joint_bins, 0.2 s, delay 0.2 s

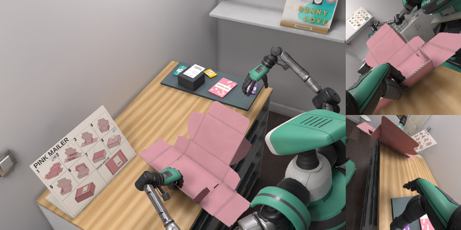R joints 72 68 -28 78 104 -99 -55, 515 -422 997, 1 0 -100, 43 90 0, 96, tips 15 -12 123, 21 101 126, 4 106 125, -13 107 122, -27 102 103. L joints 78 59 -57 85 125 -88 -76, 510 234 904, -3 -21 -98, 17 96 -21, 0, tips 16 -40 124, 21 -53 125, 3 -53 124, -12 -51 121, -28 -51 110. Torso joints 172. Base. Camera -125 856 2173, 51 -52 -69, -76 -64 -8

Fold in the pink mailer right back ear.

128 128 128 128 128 128 128 254 128 128 128 128 128 128 128 128 128 128 128 128 128 128 128 126 128 128 144 121 146 149 0 128 128 128 128 128 128 128 128 128 128 128 128 128 128 128 128 128 128 128
